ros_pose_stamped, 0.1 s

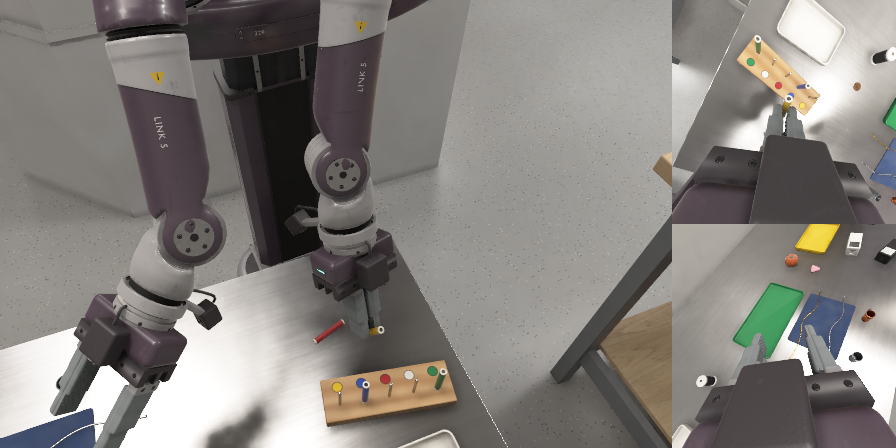R 534 -428 183, 41 -71 -58, -86 -51 1, 57. L 517 -105 110, 43 -2 -90, 25 -96 14, 8. Camera 797 -262 712, -58 25 -78, 40 91 -1
right_pose: {position: {x: 0.5343, y: -0.4276, z: 0.1826}, orientation: {x: 0.773, y: -0.440, z: 0.394, w: 0.232}}
right_gripper: {position: 0.0568}
left_pose: {position: {x: 0.5170, y: -0.1045, z: 0.1102}, orientation: {x: 0.966, y: 0.139, z: 0.215, w: 0.041}}
left_gripper: {position: 0.0080}

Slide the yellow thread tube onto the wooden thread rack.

right_pose: {position: {x: 0.5339, y: -0.4277, z: 0.1827}, orientation: {x: 0.773, y: -0.440, z: 0.394, w: 0.232}}
left_pose: {position: {x: 0.5442, y: -0.0911, z: 0.1159}, orientation: {x: 0.952, y: 0.101, z: 0.288, w: 0.028}}
left_gripper: {position: 0.0003}
